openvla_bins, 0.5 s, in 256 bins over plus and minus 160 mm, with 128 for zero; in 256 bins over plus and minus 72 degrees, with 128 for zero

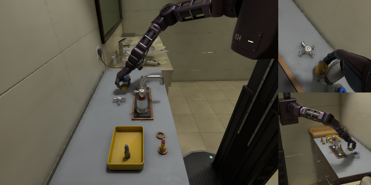R -88 -36 875, 6 84 54, -97 18 -17, 33, tips 13 15 104, 20 61 106, 6 62 105, -8 34 51, -17 33 46. Base. Camera 1321, -3 -84 -54

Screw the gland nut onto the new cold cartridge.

180 70 90 128 134 117 58 128 128 128 129 129 128 128 128 128 128 129 125 128 129 127 128 128 128
